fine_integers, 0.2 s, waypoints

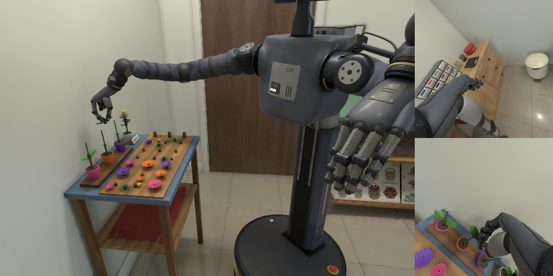R 638 -459 222, 3 2 -100, 85 -52 1, 4, tips 15 38 124, 23 57 125, 6 57 125, -10 43 56, -22 42 51. L 424 440 360, 0 0 -100, -100 0 0, 96, tips 15 12 123, 21 -106 124, 4 -106 125, -13 -107 122, -28 -104 102. Base. Camera 803 624 588, -46 -78 -43, -85 53 -5
63777,-45867,22177,-27341,-15344,-565,382,1468,3806,12396,2316,5653,12481,617,5722,12482,-1014,4309,5604,-2185,4184,5111,42360,44045,35978,-22215,22208,7,9600,1504,1199,12308,2111,-10567,12423,402,-10620,12530,-1256,-10690,12154,-2816,-10437,10222,0,0,0

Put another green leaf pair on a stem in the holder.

65987,-46451,22328,-27989,-14883,-350,0,1468,4505,12146,2316,5302,12381,601,5290,12286,-1043,4250,5626,-2122,4089,5172,42305,44051,35984,-22217,22216,0,9600,1504,1197,12309,2111,-10565,12424,402,-10618,12530,-1256,-10691,12154,-2816,-10436,10223,4,-5,1
